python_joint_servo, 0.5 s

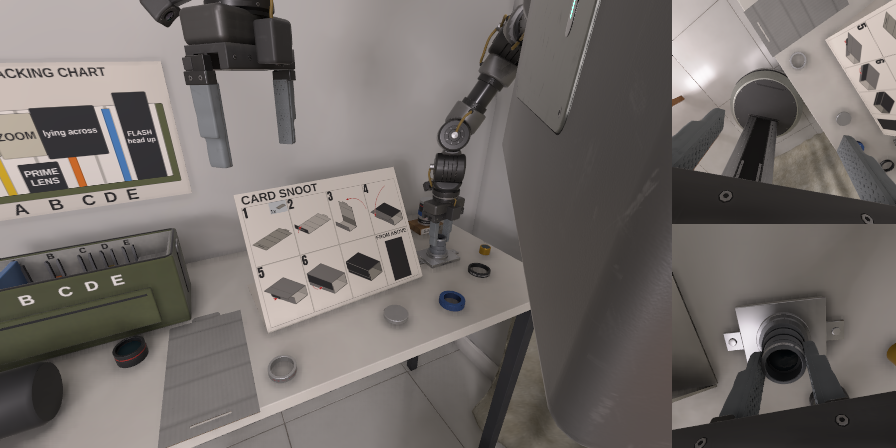R joints 60 86 -121 102 -29 -12 135, 216 -591 62, 0 0 -100, -59 -81 0, 37. L joints 134 -10 -116 110 -43 29 -147, 384 -49 425, 0 0 -100, 0 -100 0, 110. Torso joints 906. Base. Camera 160 239 492, 37 -82 -43, -91 -40 -3
right.servo_j([1.041, 1.503, -2.112, 1.772, -0.512, -0.214, 2.362])
right.gripper.move(0.037)
left.servo_j([2.331, -0.183, -2.027, 1.919, -0.752, 0.513, -2.569])
left.gripper.move(0.110)
torso.move(0.906)
base.move(0.000, 0.000, 0.000)

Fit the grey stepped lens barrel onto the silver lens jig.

right.servo_j([1.038, 1.500, -2.110, 1.762, -0.511, -0.203, 2.401])
right.gripper.move(0.058)
left.servo_j([2.331, -0.184, -2.027, 1.917, -0.752, 0.514, -2.569])
